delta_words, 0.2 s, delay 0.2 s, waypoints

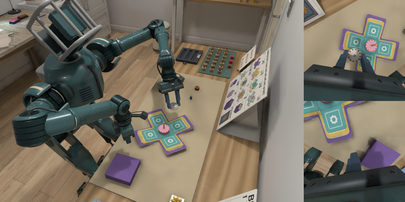R -124 758 619, 5 100 3, 37 1 -93, 0. L 81 730 807, 16 91 -38, -93 0 -38, 39. Base. Camera 837, -2 66 75, 100 3 0

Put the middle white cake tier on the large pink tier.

R right 0 L left 46 down 8 near 69 tipaway 0 close 2 B500500500
